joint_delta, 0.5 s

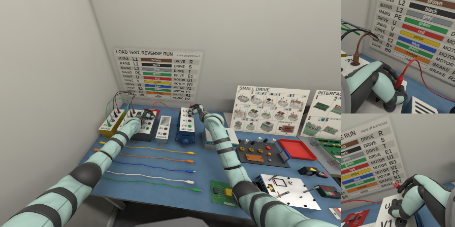R joints 31 13 2 89 32 -47 77, 661 -196 160, 58 70 -43, 79 -61 8, 11, tips 15 23 90, 14 56 92, 5 36 62. L joints 54 11 -27 45 38 -15 76, 723 30 92, 39 -82 -41, -90 -43 -1, 10, tips 15 -24 90, 15 -55 91, 5 -36 62. Torso joints 267. Base. Head -7 36. Camera 134 -11 602, 74 -10 -66, -12 -99 1

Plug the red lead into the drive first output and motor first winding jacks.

R505502516507551491523501t499500500i500500500m500500500 L500500500500500500500501t500499500i500500500m500500500 B500500500
